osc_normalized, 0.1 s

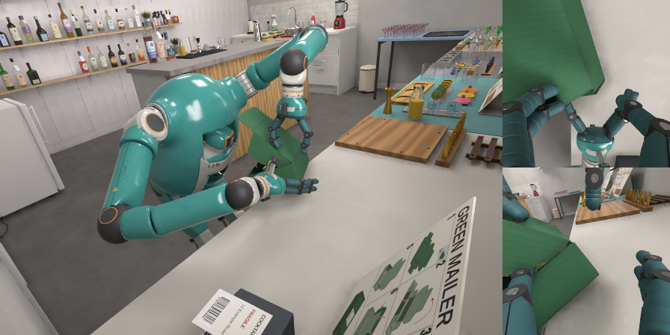R 482 -45 878, -1 96 -28, 99 -2 -12, 126, tips 0 -78 144, 12 74 146, -12 74 147. L 455 -6 954, -3 -12 -99, 100 1 -3, 72, tips 0 49 145, 12 -44 146, -12 -37 144. Base. Camera 915 -679 1326, -60 65 -47, 77 63 -11

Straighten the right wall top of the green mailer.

[0.000, 0.000, 0.000, 0.000, 0.000, 0.000, -0.89, 0.000, 0.007, 0.001, 0.000, 0.000, 0.000, 0.000, 0.000, 0.000, 0.000, 0.000, 0.000, 0.000, 0.000, 0.000, -0.40, 0.000, 0.000, 0.000, 0.000, -0.010, 0.001, 0.000, -0.018, -0.002, 0.000, 0.000, 0.000]
